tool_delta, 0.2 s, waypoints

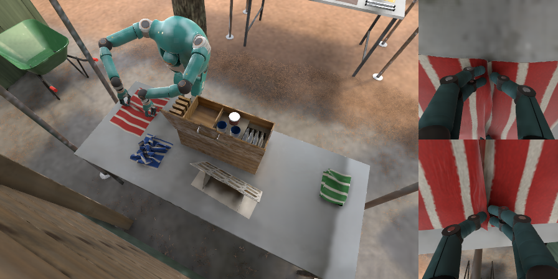R -703 1364 1115, -1 100 -1, -49 -1 -87, 2, tips 0 -11 146, 12 8 147, -12 9 147. L -494 1365 1002, -1 100 0, -49 0 -87, 6, tips 0 12 145, 12 -13 146, -12 -10 147. Base. Camera 1382, -3 87 49, 100 3 0

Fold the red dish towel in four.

R500500502500500500498t500504500i500494499m500495500 L501500503500500500494t500496500i500504500m500505500 B500500500
